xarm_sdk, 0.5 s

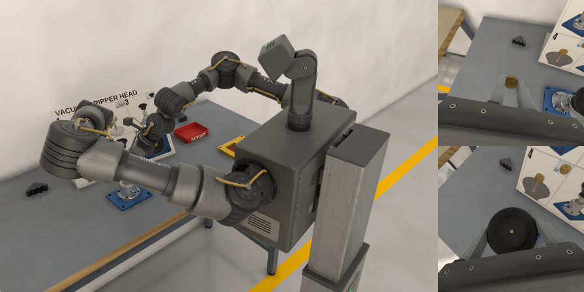R 621 127 147, 53 38 -76, 58 -82 -1, 91. L 646 328 220, 64 8 -76, -10 -98 -18, 22. Base. Camera -357 896 968, 51 -68 -53, -80 -60 0
right.set_servo_cartesian([620.6, 127.4, 147.1, -179.4, -41.0, 34.9])
right.set_gripper_position(701)
left.set_servo_cartesian([646.1, 328.4, 219.8, -166.6, -38.4, -14.3])
left.set_gripper_position(172)
base.move(0.0, 0.0, 0.0)

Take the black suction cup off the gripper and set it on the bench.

right.set_servo_cartesian([617.5, 93.7, 181.8, -179.3, -40.4, 29.7])
right.set_gripper_position(624)
left.set_servo_cartesian([645.6, 328.3, 220.2, -166.6, -38.5, -14.3])
left.set_gripper_position(102)
